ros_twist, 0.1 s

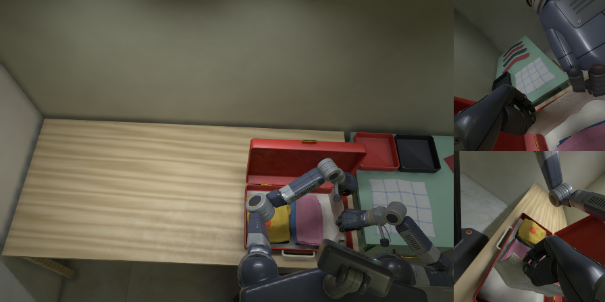R 298 -183 998, -1 0 -100, 14 99 0, 0, tips 17 43 122, 23 58 125, 4 55 124, -13 52 122, -28 54 109. L 457 -194 993, 0 1 -100, -2 100 1, 0, tips 16 -42 122, 21 -58 125, 4 -55 124, -13 -52 122, -28 -54 110. Base. Camera -109 336 2450, 46 -2 -89, 0 -100 3

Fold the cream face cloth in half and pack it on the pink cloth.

right_twist: {linear: {x: 0.023, y: -0.039, z: -0.048}, angular: {x: 0.00, y: 0.00, z: 0.00}}
right_gripper: {position: 0.000}
right_thumb: {thumb_x: 0.000, thumb_y: 0.000, thumb_z: 0.000}
right_index: {index_x: 0.000, index_y: 0.000, index_z: 0.000}
right_middle: {middle_x: 0.000, middle_y: 0.000, middle_z: 0.000}
right_ring: {ring_x: 0.000, ring_y: 0.000, ring_z: 0.000}
right_little: {little_x: 0.000, little_y: 0.000, little_z: 0.000}
left_twist: {linear: {x: 0.016, y: -0.037, z: -0.038}, angular: {x: 0.00, y: 0.00, z: 0.00}}
left_gripper: {position: 0.000}
left_thumb: {thumb_x: 0.000, thumb_y: 0.000, thumb_z: 0.000}
left_index: {index_x: 0.000, index_y: 0.000, index_z: 0.000}
left_middle: {middle_x: 0.000, middle_y: 0.000, middle_z: 0.000}
left_ring: {ring_x: 0.000, ring_y: 0.000, ring_z: 0.000}
left_little: {little_x: 0.000, little_y: 0.000, little_z: 0.000}
cmd_vel: {linear: {x: 0.000, y: 0.000}, angular: {z: 0.00}}
